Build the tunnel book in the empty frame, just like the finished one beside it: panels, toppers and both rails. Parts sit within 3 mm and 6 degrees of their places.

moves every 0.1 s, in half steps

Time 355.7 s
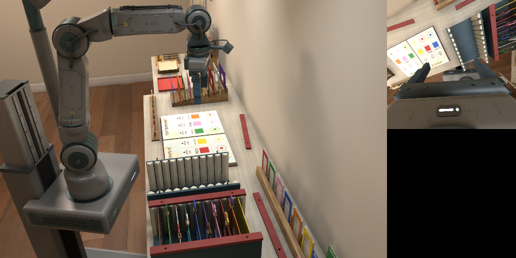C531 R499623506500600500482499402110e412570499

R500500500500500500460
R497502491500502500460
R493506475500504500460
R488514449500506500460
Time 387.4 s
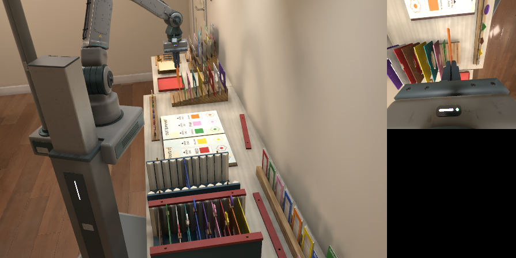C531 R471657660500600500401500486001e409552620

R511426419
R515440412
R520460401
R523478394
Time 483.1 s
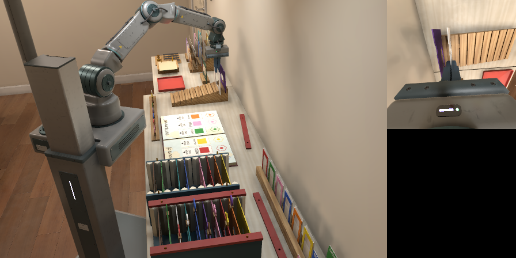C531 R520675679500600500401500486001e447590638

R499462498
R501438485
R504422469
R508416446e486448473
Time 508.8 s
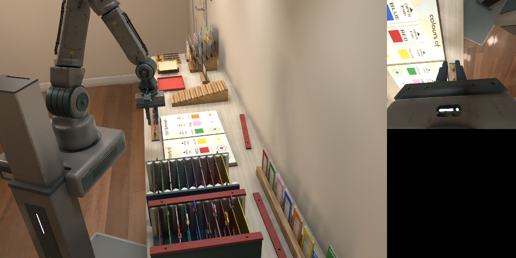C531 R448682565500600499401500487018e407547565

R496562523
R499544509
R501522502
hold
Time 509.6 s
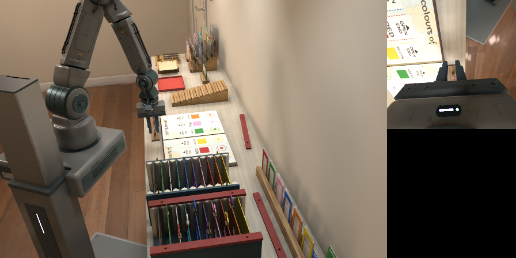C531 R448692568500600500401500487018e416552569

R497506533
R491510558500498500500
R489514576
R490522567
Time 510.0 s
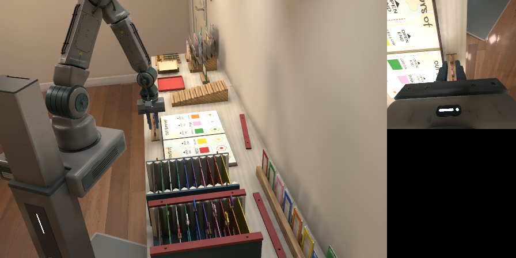C531 R446695581500600500401500486018e412555577

R494532547
R498534524
R501530508
R501518502
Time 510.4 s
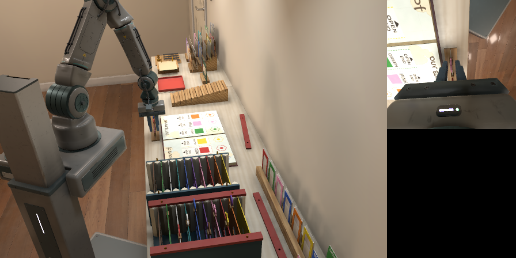C531 R445702586500600500401500486018e415560583

hold
hold
hold
R500500500500498500482
hold
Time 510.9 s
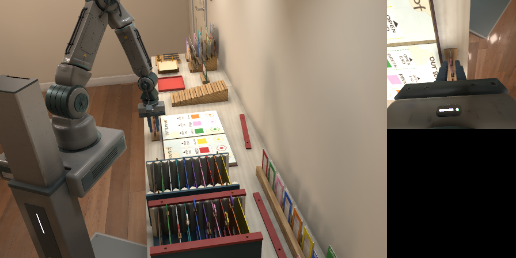C531 R445702586500600500401500485010e416561583

hold
hold
hold
hold
R500484500
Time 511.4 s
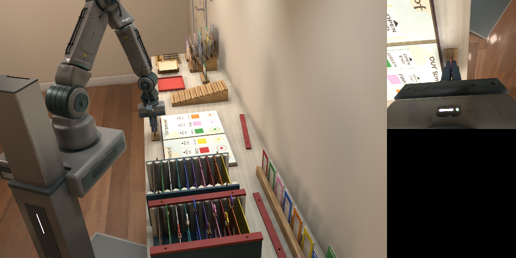C531 R445702586500600500401500485002e416561583

R501464497
R505440490
R510422480
R517412464
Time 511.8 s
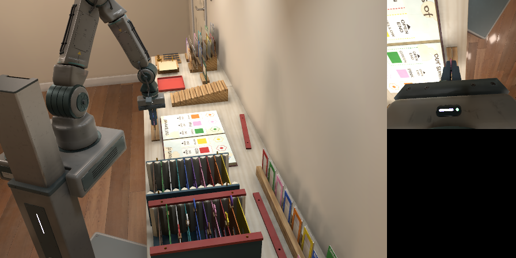C531 R447690584500600500401500485002e406554577

R522410454
R527408450
R532410448
R544422444
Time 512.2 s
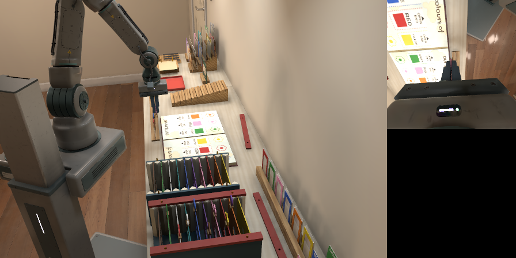C531 R452671574500600501401500485002e398544562

R559438438
R576458439
R585478440498502501500
R589492440
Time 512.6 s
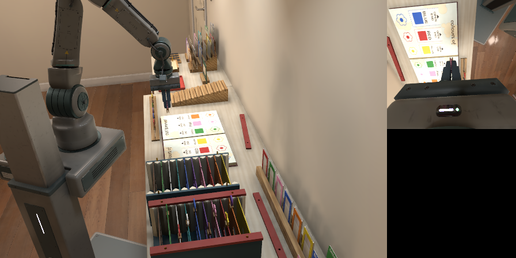C531 R467661561500600500401500486002e403543557

R591498440
R586500433
R577502425
R566502417
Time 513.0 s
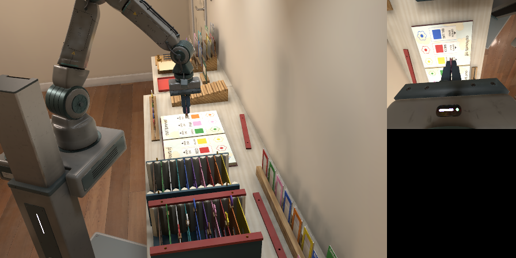C531 R486661547499600500401499486002e418548560

R554500408
R538498399500502500500
R524500396
R513500393
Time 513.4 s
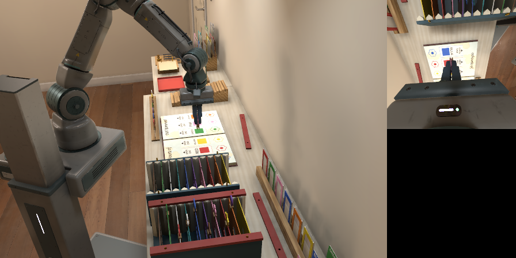C531 R495661526499600500401499487002e430551554

R506500392
R504500392
R502500393
R501500396500502500500
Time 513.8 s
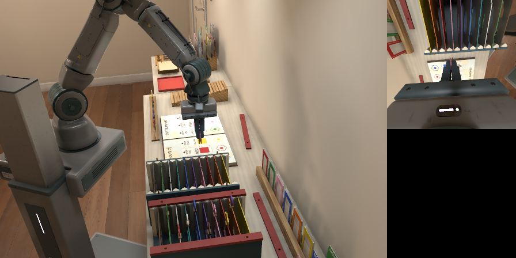C531 R496661503499600500401499487002e437553544

R501500402
R499506428
R500510460
R501508485
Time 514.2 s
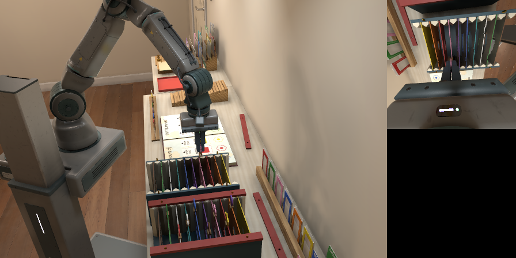C531 R496662487499600501401499488002e443556536

R501502496
hold
hold
hold
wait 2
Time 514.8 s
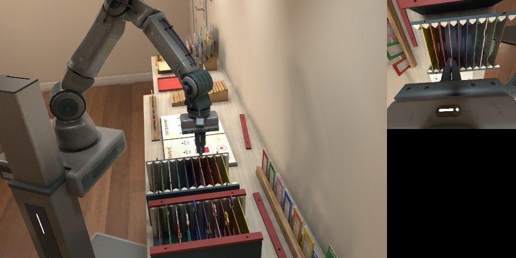C531 R497662486499600500401499488002e443556536

R499514498
R497530497
R497544497e522520503
R499550498e527524503
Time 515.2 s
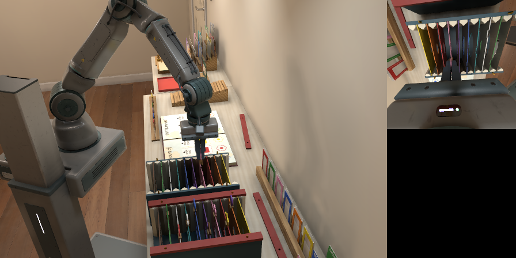C531 R496669486499600500401499488002e446558536

R500546500e523520498
R500536500e518512496
R500528500
R498524501
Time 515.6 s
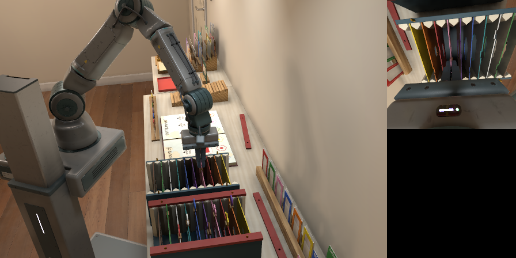C531 R496677486500600500401500488002e451562535

R498514501
hold
hold
R500504500
R500498500
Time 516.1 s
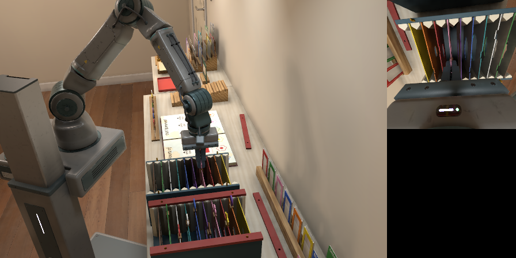C531 R496677486500600500401500488002e451562535

R499496503500500500500
hold
R499498503
R500502500
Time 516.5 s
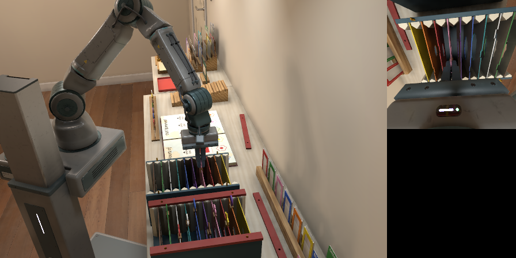C531 R496676486500600500401500488002e450562535

R500504500
R500506500
R500508500
R500506500
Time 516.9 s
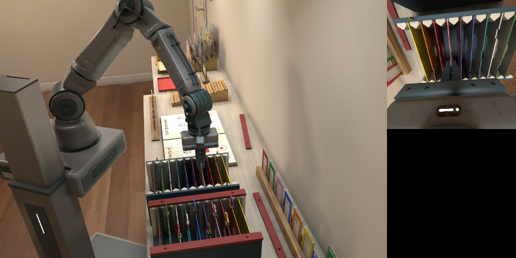C531 R496677486500600500401500488002e451562535

hold
R498502501
hold
hold
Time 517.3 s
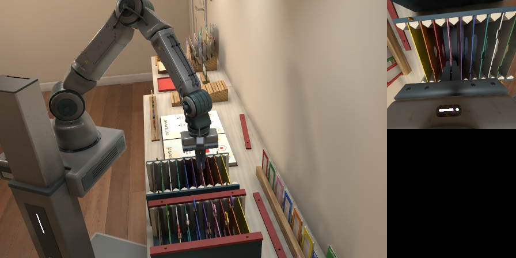C531 R496678486500600500401500488002e451562535

R500502500500500500512
hold
hold
hold
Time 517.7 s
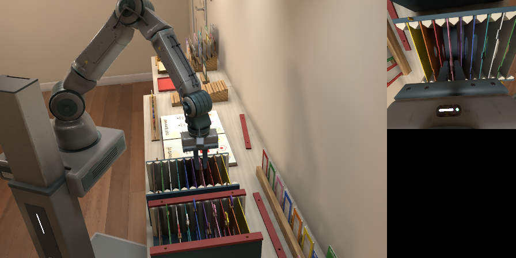C531 R496678486500600500401500488014e451562535

hold
hold
hold
hold
hold
